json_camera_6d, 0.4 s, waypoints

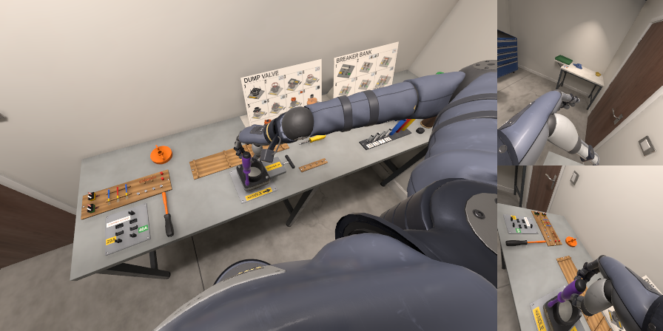R -4 -28 597, -10 55 83, -84 -49 23, 20, tips 15 29 124, 23 65 125, 6 63 125, -11 43 56, -22 42 51. L -506 -1 181, -65 -15 74, 63 -65 42, 96, tips 15 12 123, 21 -106 124, 4 -106 125, -13 -107 122, -28 -104 102. Base. Head -22 57. Camera 1615, 0 -54 -84
{"right": {"position": [-0.004, -0.028, 0.597], "rotation": [-0.533, 0.678, -0.506, -0.840, -0.493, 0.226], "gripper": 0.020, "thumb": [0.015, 0.029, 0.124], "index": [0.023, 0.065, 0.125], "middle": [0.006, 0.063, 0.125], "ring": [-0.011, 0.043, 0.056], "little": [-0.022, 0.042, 0.051]}, "left": {"position": [-0.506, -0.001, 0.181], "rotation": [-0.419, -0.741, -0.524, 0.630, -0.653, 0.421], "gripper": 0.096, "thumb": [0.015, 0.012, 0.123], "index": [0.021, -0.106, 0.124], "middle": [0.004, -0.106, 0.125], "ring": [-0.013, -0.107, 0.122], "little": [-0.028, -0.104, 0.102]}, "base": [0.000, 0.000, 0.000], "head": [-0.390, 1.000]}

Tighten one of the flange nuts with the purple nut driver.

{"right": {"position": [-0.004, -0.025, 0.600], "rotation": [-0.975, 0.147, -0.167, -0.209, -0.863, 0.459], "gripper": 0.006, "thumb": [0.019, 0.056, 0.114], "index": [0.021, 0.047, 0.119], "middle": [0.006, 0.055, 0.123], "ring": [-0.010, 0.042, 0.058], "little": [-0.022, 0.042, 0.051]}, "left": {"position": [-0.507, -0.001, 0.183], "rotation": [-0.420, -0.741, -0.523, 0.630, -0.653, 0.420], "gripper": 0.096, "thumb": [0.015, 0.012, 0.123], "index": [0.021, -0.106, 0.124], "middle": [0.004, -0.106, 0.125], "ring": [-0.013, -0.107, 0.122], "little": [-0.028, -0.104, 0.102]}, "base": [0.000, 0.000, -0.001], "head": [-0.388, 0.998]}
